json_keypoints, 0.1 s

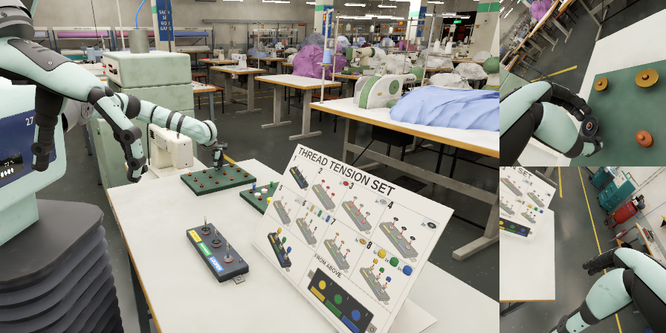R 467 -308 1225, 0 0 -100, 100 0 0, 81, tips 13 -10 103, 18 89 104, 3 90 105. L 337 671 835, 0 3 -100, -5 -100 -3, 33, tips 13 -16 105, 20 -62 105, 6 -62 105. Base. Camera 664 -575 1336, -14 92 -37, 99 15 -1
{"right": {"points": [467.5, -308.6, 1344.9, 417.2, -308.4, 1224.9, 517.8, -308.3, 1224.9], "thumb": [12.6, -10.3, 103.3], "index": [17.8, 89.0, 104.3], "middle": [3.4, 89.6, 105.3]}, "left": {"points": [337.2, 667.4, 955.1, 335.8, 644.6, 834.3, 338.6, 697.4, 835.9], "thumb": [12.7, -16.5, 104.6], "index": [20.2, -62.3, 105.5], "middle": [5.6, -61.6, 104.9]}, "base": [0.0, 0.0, 0.000]}

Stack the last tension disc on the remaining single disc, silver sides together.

{"right": {"points": [467.3, -308.6, 1344.9, 417.0, -308.3, 1224.9, 517.6, -308.2, 1225.0]}, "left": {"points": [337.2, 667.4, 955.1, 336.0, 648.1, 834.5, 338.4, 693.9, 835.9], "thumb": [12.7, -22.5, 104.6], "index": [20.2, -57.3, 105.5], "middle": [5.6, -57.6, 104.9]}, "base": [0.1, 0.0, 0.000]}
